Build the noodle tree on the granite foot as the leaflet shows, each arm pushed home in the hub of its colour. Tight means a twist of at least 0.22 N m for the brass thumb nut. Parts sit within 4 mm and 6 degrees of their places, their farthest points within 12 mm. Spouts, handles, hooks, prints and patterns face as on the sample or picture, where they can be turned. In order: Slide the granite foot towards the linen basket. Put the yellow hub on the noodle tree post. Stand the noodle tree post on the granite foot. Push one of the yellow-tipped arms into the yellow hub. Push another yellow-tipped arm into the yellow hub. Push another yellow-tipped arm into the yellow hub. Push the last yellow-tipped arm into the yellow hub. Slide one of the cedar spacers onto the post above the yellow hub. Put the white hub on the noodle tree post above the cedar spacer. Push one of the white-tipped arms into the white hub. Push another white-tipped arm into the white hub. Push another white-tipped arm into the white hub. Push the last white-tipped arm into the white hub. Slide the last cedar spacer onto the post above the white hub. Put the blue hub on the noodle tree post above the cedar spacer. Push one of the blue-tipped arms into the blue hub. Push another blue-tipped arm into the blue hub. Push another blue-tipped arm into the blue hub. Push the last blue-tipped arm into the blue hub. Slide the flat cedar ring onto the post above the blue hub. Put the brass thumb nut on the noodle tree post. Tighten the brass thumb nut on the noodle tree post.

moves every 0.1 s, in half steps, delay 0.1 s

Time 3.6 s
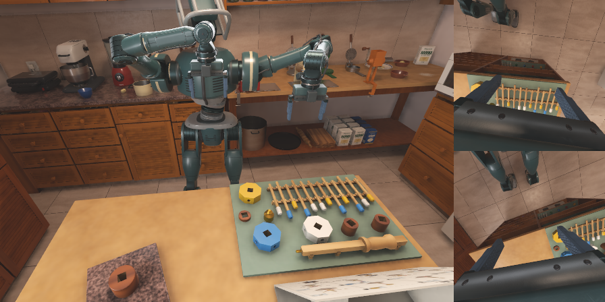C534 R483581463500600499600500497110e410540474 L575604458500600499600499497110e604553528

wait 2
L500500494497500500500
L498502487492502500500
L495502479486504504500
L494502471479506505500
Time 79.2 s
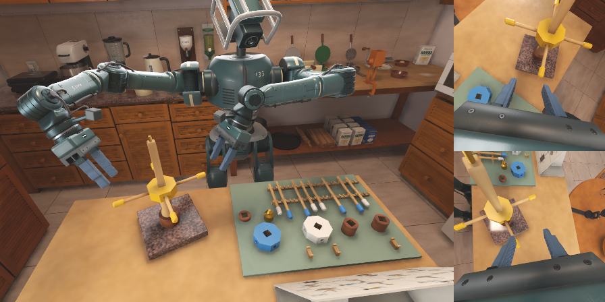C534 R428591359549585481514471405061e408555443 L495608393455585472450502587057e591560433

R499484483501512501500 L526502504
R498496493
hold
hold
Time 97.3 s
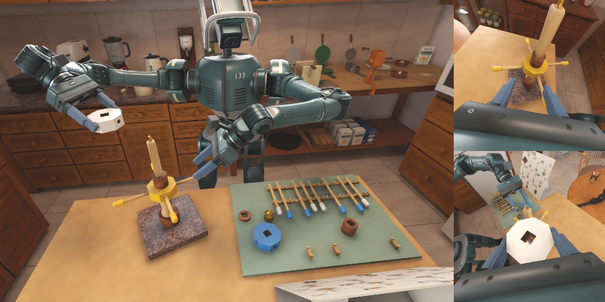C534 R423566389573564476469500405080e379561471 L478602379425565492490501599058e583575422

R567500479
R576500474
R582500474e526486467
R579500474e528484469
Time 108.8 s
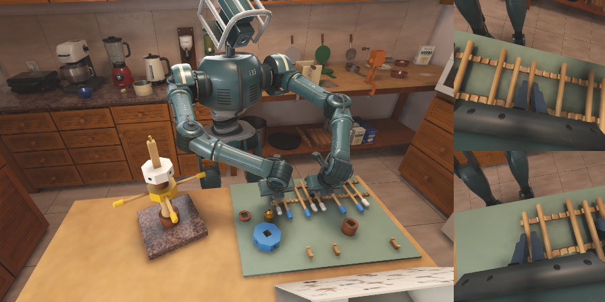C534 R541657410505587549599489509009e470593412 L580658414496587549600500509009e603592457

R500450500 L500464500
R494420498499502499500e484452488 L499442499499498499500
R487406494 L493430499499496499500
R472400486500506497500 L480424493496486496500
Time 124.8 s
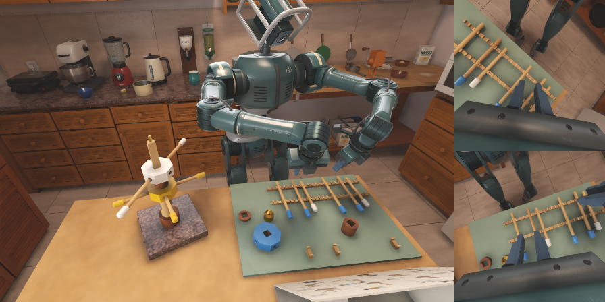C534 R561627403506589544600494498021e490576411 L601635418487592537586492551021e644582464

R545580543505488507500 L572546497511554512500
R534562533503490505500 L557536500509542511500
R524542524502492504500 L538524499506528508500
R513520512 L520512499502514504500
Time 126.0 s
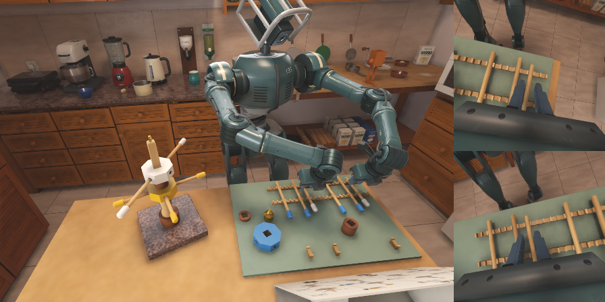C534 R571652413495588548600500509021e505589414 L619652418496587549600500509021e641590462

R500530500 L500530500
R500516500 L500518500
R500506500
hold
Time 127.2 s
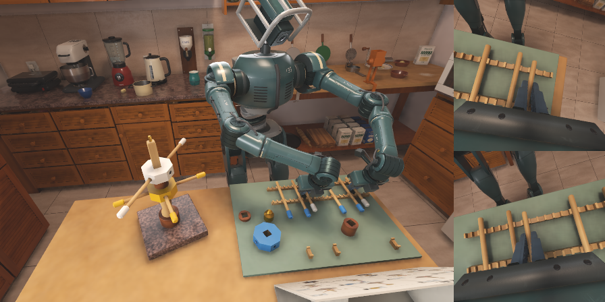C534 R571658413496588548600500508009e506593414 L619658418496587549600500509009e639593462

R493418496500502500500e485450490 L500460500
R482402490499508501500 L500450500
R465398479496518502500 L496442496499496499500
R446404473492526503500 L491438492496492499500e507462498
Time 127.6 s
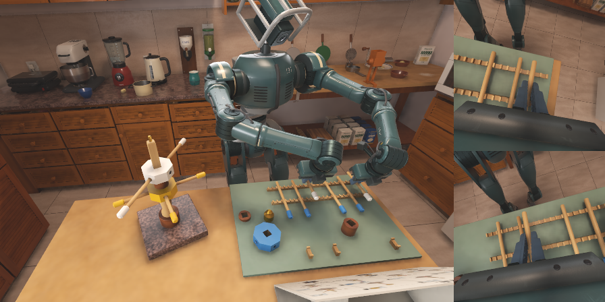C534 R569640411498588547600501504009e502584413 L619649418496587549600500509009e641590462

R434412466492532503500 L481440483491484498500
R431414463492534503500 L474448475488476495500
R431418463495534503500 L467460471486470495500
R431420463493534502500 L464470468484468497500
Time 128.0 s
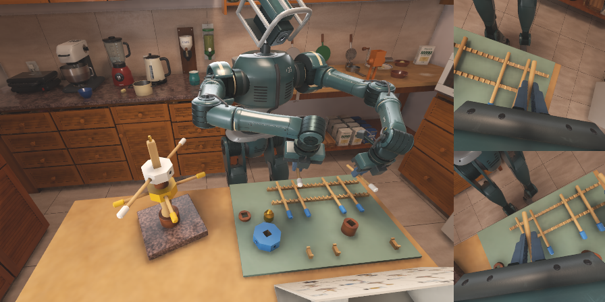C534 R555621404506591541598502481009e485573412 L614638414492591542597498522009e642583462

R430418464493534502500 L464472465483468498500
R430418464496534502500e435458522 L463474467483468498500
R431418463496534502500 L464474468484466499500
R431418463497536500500 L466474467486466501500
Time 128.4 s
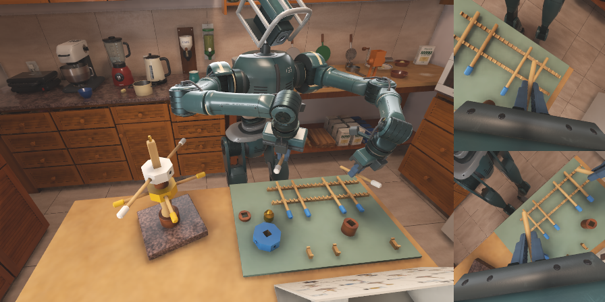C534 R540604397515593534590501456009e470564415 L607632407486595527589500545009e641580461

R431416463496536499500 L464474465487466502500
R431416463497536497500 L464472465486466504500
R433418464499534499500 L466472467486468504500
R433418464500534497500 L468474469488468505500
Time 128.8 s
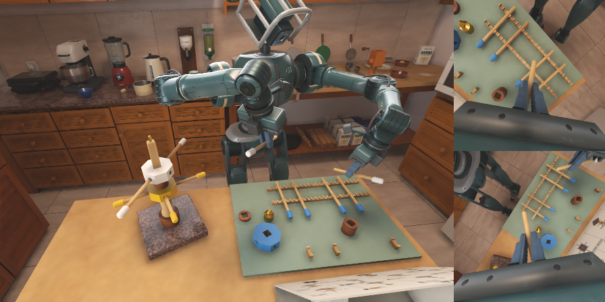C534 R526586389525593527575499434009e459558420 L599626399479597513575507565009e640577461

R433420464500534497500 L470478473490472505500
R437426465500532497500 L475480477493476505500
R452442473501524499500e495474514 L481486483495484503500
R468460482501516499500 L489492488495488503500
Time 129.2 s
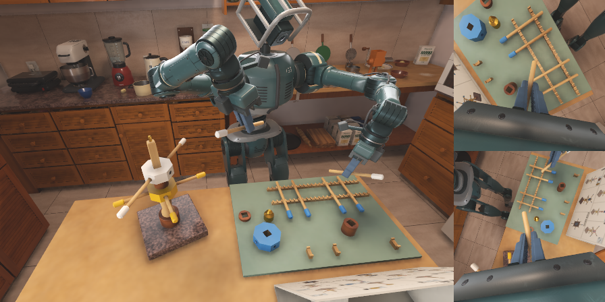C534 R512570382533592520558497418009e455553424 L593622394475597503561514578009e639575460

R484478491501508499500 L495496493
R494494498500504500500
hold
hold
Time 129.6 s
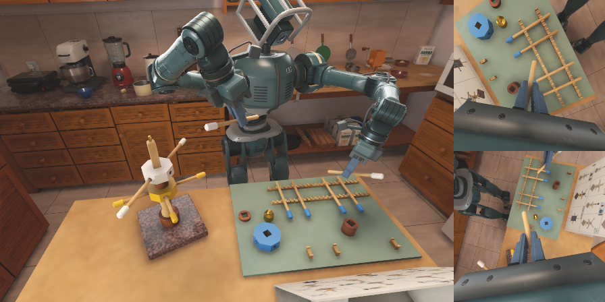C534 R509566380535592519553497415009e454551426 L592621392474597500558516580009e639575460

R500500500 B500499499
B500497492
B500492478
B500485462
B499479447
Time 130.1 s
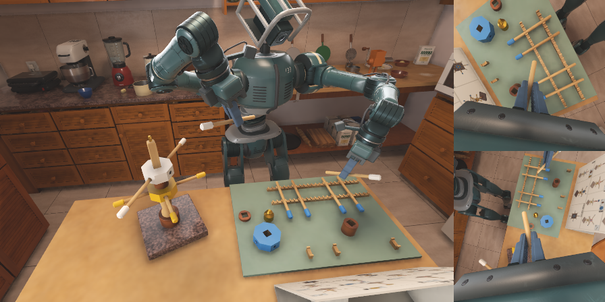C534 R505565381535592518551497414009e451551427 L588621391474596500560516578009e636575457

B499475437
R497500500 B498474430
B498473427
B498473428
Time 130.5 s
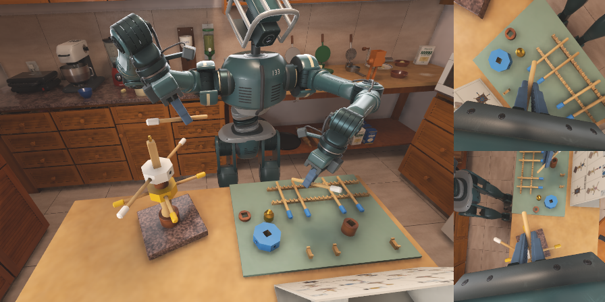C534 R471566386538592511535497406009e426551442 L555621382474597505573516567009e614575438

B499474434
B499477442
B499483454
B500489468
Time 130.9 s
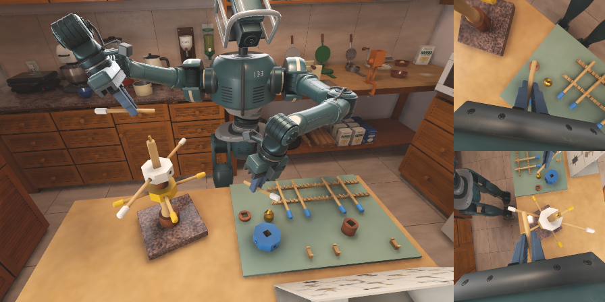C534 R435566400539592503515497401009e403551463 L516621379476597510585516551009e586575423

B500494484
hold
hold
hold
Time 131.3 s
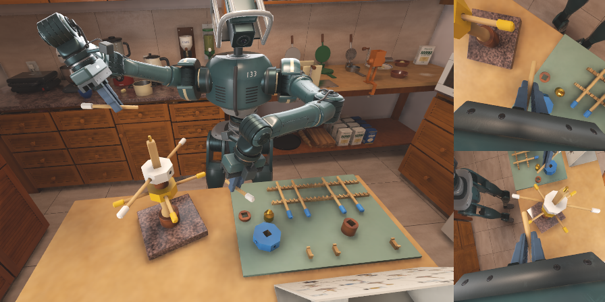C534 R425566405539592501509497400009e396551471 L505621380477597511588516546009e577575419

hold
hold
R500518492500506500500 L486492495499490504500
R499538483500512497500 L471482490498478509500
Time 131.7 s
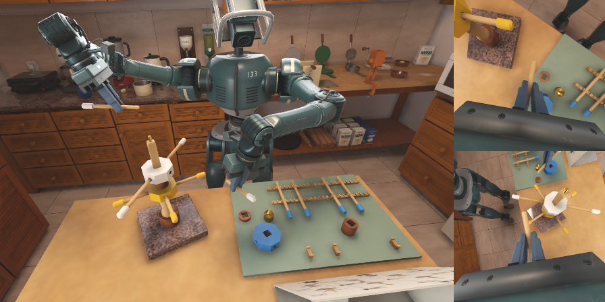C534 R425566405539592501510497400009e397551470 L505621380476597511587516546009e577575419

R497564473500520494500 L451468486495466514500
R495582466500526494500 L437460481495456520500
R496590462501530493500 L429456480497452524500
R496592459500532492500 L428456479500450527500
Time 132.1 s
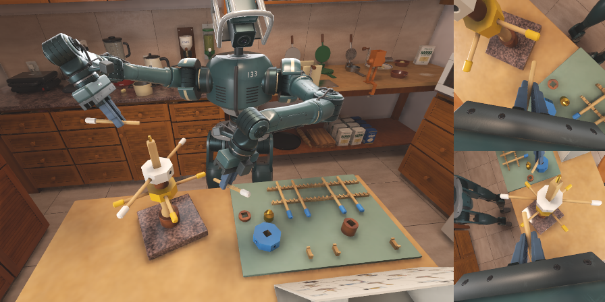C534 R425578400542591496496497400009e394556471 L496615377466594502573525564009e575573419

R496592459500530492500 L431454478502452528500
R495584463500526492500e490530505 L435458480503458527500
R498566472501520493500 L450466484503468524500
R499542480501516496500 L467478489504478517500
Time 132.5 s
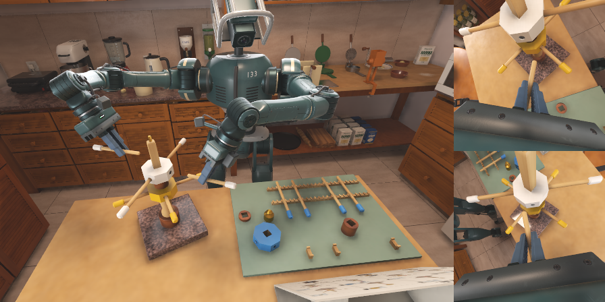C534 R424597392545588487475499403009e391565471 L482606372450586488542536584009e571572419

R498522490 L483488495502488510500
R500506497
hold
hold
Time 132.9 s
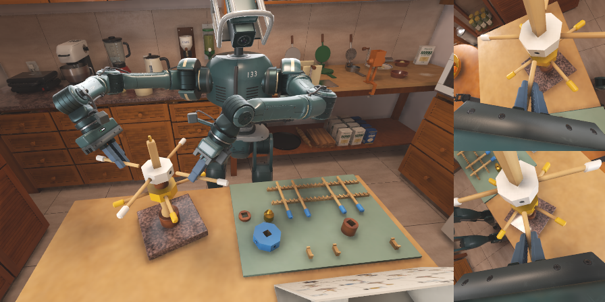C534 R424603389546587484468500405009e391567471 L477603371444581484529538588009e570572419

hold
hold
L501500501
L503500500
hold
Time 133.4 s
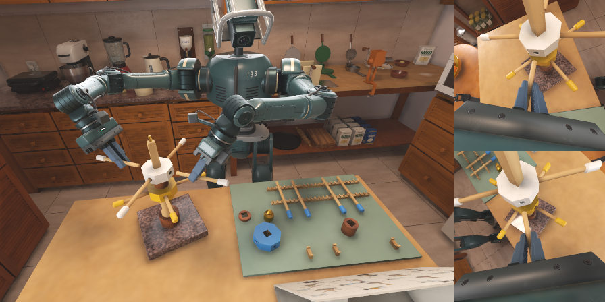C534 R424602389546587484468500405009e391567471 L477603371444581484529538588009e570572419

hold
hold
R511502497 L488504505
R524506492 L476506508500498500500
R526506491 L476506508
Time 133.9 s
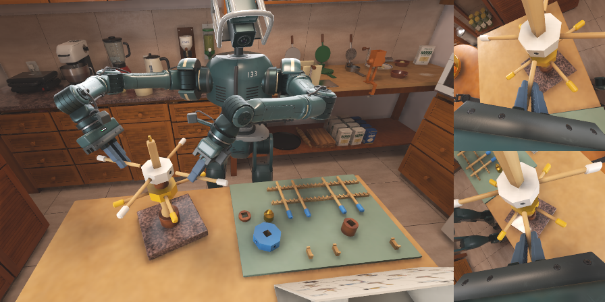C534 R426603389546587484469500405009e391567471 L476603371444581484529538588009e570572419

R521502492499500499500 L481502507
R517498493 L483500507
R515500495 L485498505
R510500498 L490500502
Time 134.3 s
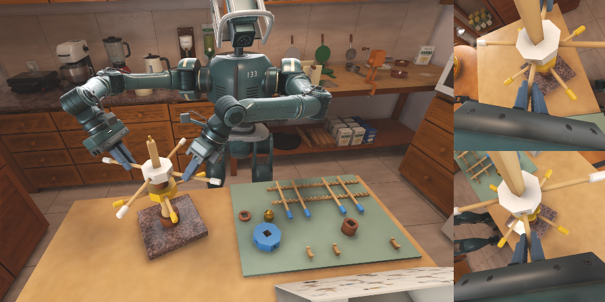C534 R429603387546587484468499405009e392567469 L472604372445582483529538588009e566572419

R510500498
L489500506
R510500498
hold
R517500496500498497500 L482500508
R524500494 L477500511
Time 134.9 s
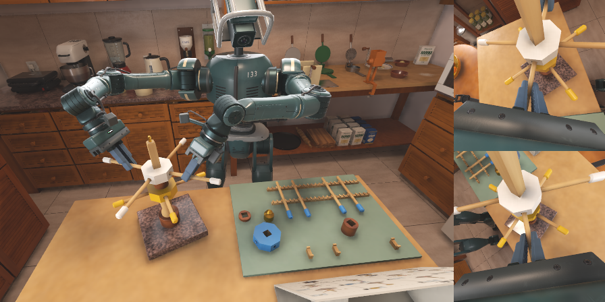C534 R430603387546587484468499405009e392567469 L472604372445582482528538588009e566571419

R532500494 L470500516
R539500492 L464502519502504504500
R534498492 L467502516
R528498493 L471500517502504504500
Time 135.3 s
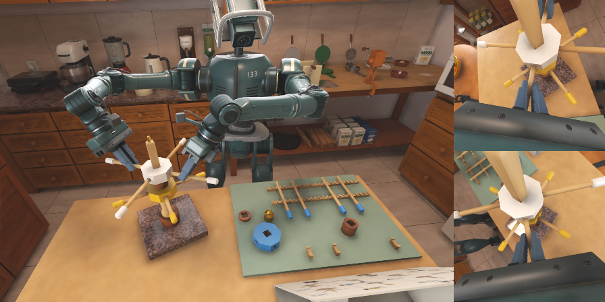C534 R433603386546588484468500405009e393566468 L469604373446582482528538588009e563571419

L477500514
R517500496
hold
hold
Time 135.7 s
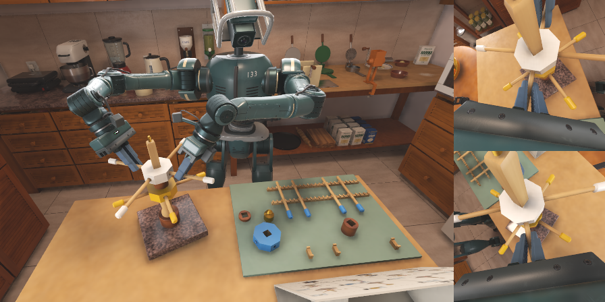C534 R435603386546588484468500405009e394566467 L467604374445582482528538588009e562571419

R506500500 L495500506
R499500501 L500502503500502500500
R497500500 L501502501
R497500500500500500512 L501502501500500500512
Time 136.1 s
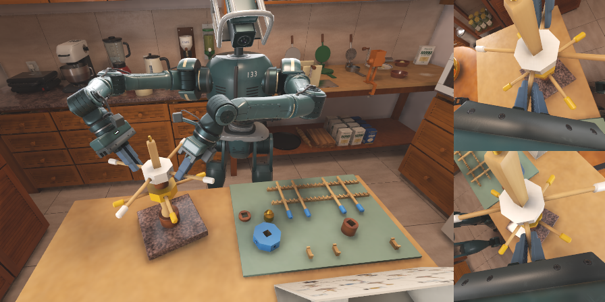C534 R435603386547587484469500405009e394567467 L467604374445582483529538588009e562571419

hold
hold
hold
R497496500 L503496500
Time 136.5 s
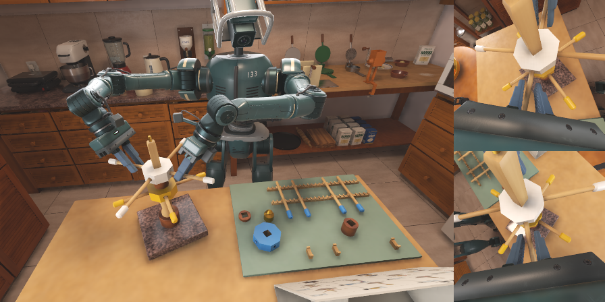C534 R434603386546587484469500405021e394567467 L468604374445582483529538588021e562571419

R489478503 L510484504
R481454510500502500500 L520470505
R483430522501508501500 L536454508
R495416536504514504540 L550446510500496500537
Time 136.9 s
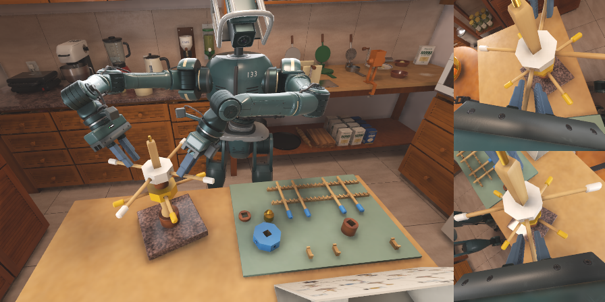C534 R432597387546587484467500405021e393565468 L470600375445582483529538588021e564570419

R527422551507524507540e492458530 L568460502503490503500
R556438561512532508540e493456534 L580484494506486505500
R570444565512538508540 L590502486507484507500
R573446565512538508540 L588512485506482508500
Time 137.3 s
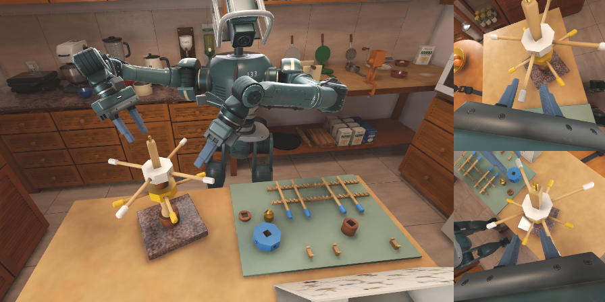C534 R440580400537591481447504415049e391555476 L488593374444580480519536591053e582568421

R570446563510538506540 L583514485506482508500
R564452557509536505536 L573512487506486505500
R552462547506528505500 L557510490504488504500
R533474532503518503500 L539506492503492503500
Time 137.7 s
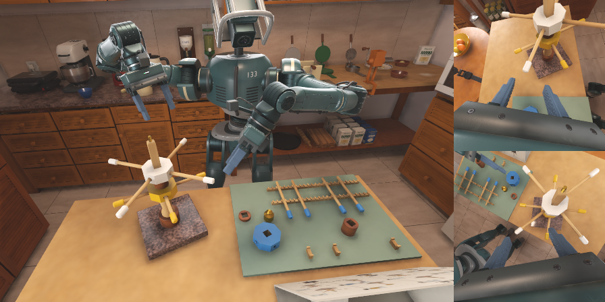C534 R453571411529593478429505430081e393549478 L502596372443579477508533594058e594571423

R517486517503510500500 L518504495
R504496504 L504502498
L500502500500500500500
L500500500
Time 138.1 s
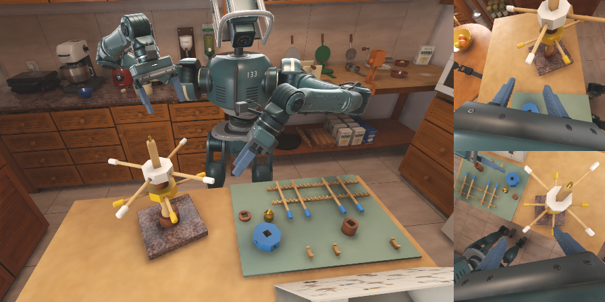C534 R456569414527594477424505435094e394545478 L506596371443578476505533594058e598572425

hold
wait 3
L500498500
hold
hold
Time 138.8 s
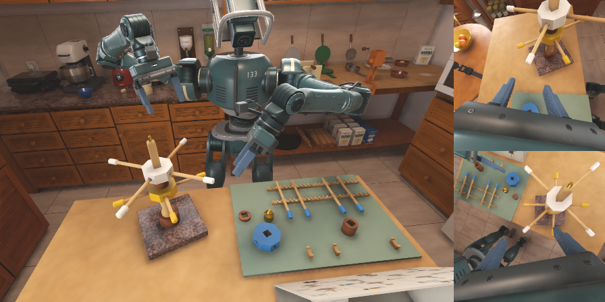C534 R456569414527594477424506435094e395545478 L506596371442578476505533594058e598572425

hold
B501498505
B503493519
B505486538
L499502499 B508480552
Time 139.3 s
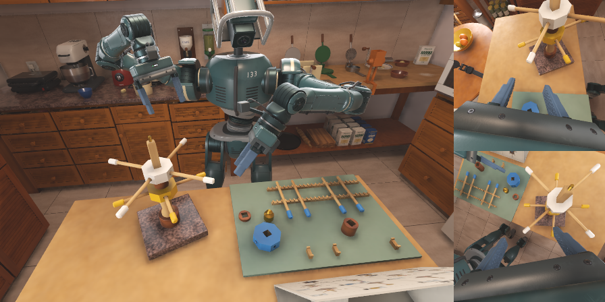C534 R457568413527594478426506433094e394545475 L508596371443578475503533594058e599572426

B509478558
B509479554
B506484543
B503491524
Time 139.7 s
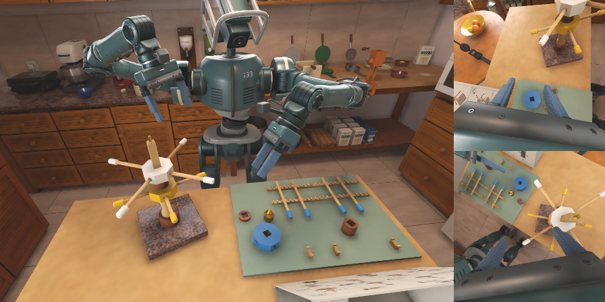C534 R465569402530594482437506422094e393545455 L521596369448578466488533594058e603572438

hold
hold
hold
hold
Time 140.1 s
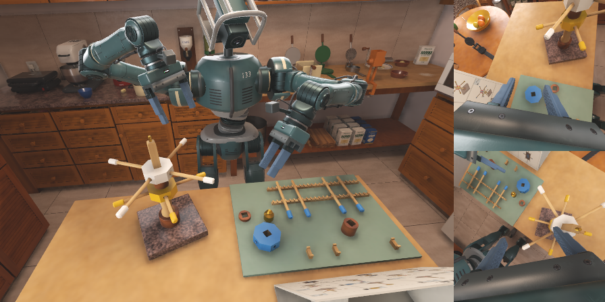C534 R467569400531594484441506420094e394545449 L525596369449578464484533593058e604572441

hold
R512516492501508501500 L516508501501496501500
R527534484500516503500 L531520501502492504500
R547554475502524504500 L552534501503488508500
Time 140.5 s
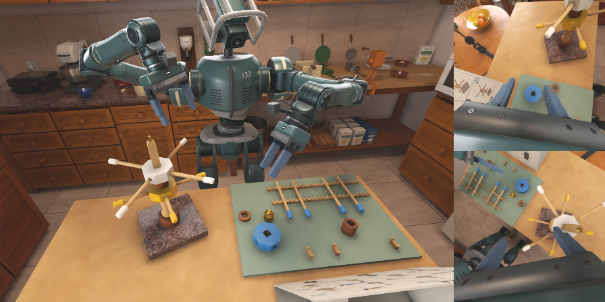C534 R469571399530594483437506422094e394545449 L527597369449578463482532593058e604572442

R559566470502532507500 L567542503505486510500
R566578465502536507500 L577546504505484510500
R567580464499538504500 L580548504505482510500
R566580462499538504500e567494458 L578548503503482511500
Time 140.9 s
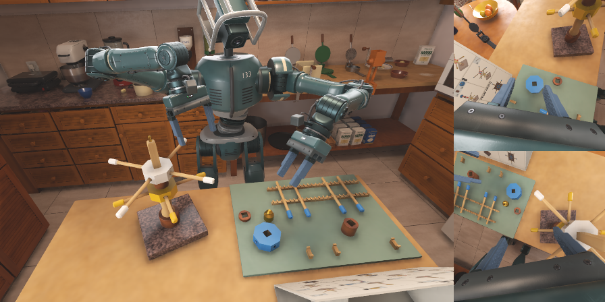C534 R481585392521595478421503438094e403544441 L541606370448576460470528591058e614578449

R566580462497538503500e577494459 L581548502505482512500
R566578462497538503500 L581548502505484512500
R567578464496538502500 L580550504506482511500
R567578464496538502500 L577548504506482511500
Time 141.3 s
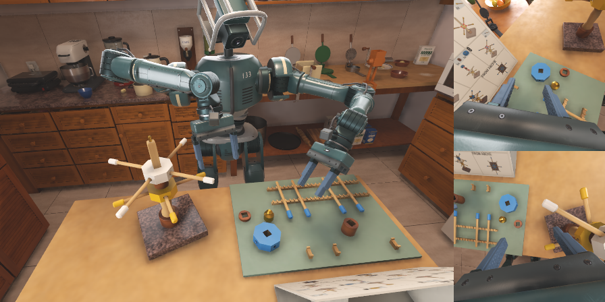C534 R495602384512595472407501463094e419544432 L558617371447572456457522588058e623584459

R567580464493540502500 L580548504505482512500
R566580462493540502500 L582550504505484512500
R566578462492538500500 L581550502506484514500
R566578462492538500500 L578548503506484514500e515512535
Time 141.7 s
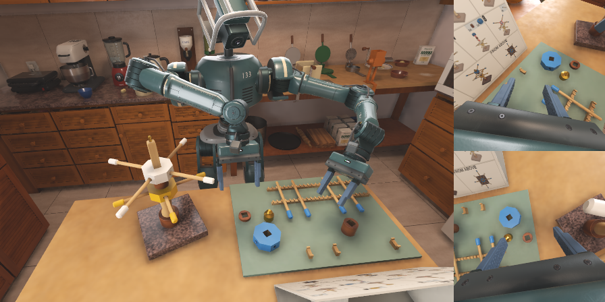C534 R509619376502594466400498491094e439548425 L575627372446569452445514582058e628589468

R567576464490536499500 L578548503505484512500e512512529
R563574465490536499500 L575546503505486512500e508512524
R559570467489534498500 L568542505505486512500
R548554473491526498500 L554532503503488508500
